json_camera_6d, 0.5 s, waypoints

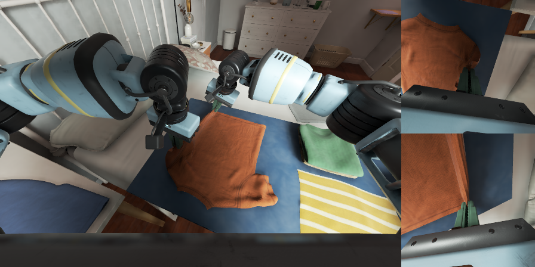R 63 -110 578, -17 41 90, -85 -51 8, 3. L -67 28 385, -6 59 80, -89 -40 23, 3. Base. Head 0 52. Camera 1232, 0 -62 -78
{"right": {"position": [0.063, -0.110, 0.578], "rotation": [-0.492, 0.753, -0.438, -0.855, -0.513, 0.078], "gripper": 0.003}, "left": {"position": [-0.067, 0.028, 0.385], "rotation": [-0.453, 0.702, -0.549, -0.889, -0.398, 0.225], "gripper": 0.003}, "base": [0.000, 0.000, 0.000], "head": [0.000, 0.899]}

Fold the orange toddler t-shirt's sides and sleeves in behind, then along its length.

{"right": {"position": [0.084, -0.102, 0.572], "rotation": [-0.505, 0.739, -0.445, -0.819, -0.574, -0.024], "gripper": 0.004}, "left": {"position": [-0.013, 0.054, 0.375], "rotation": [-0.421, 0.714, -0.560, -0.880, -0.471, 0.062], "gripper": 0.004}, "base": [0.000, 0.000, 0.000], "head": [0.000, 0.899]}
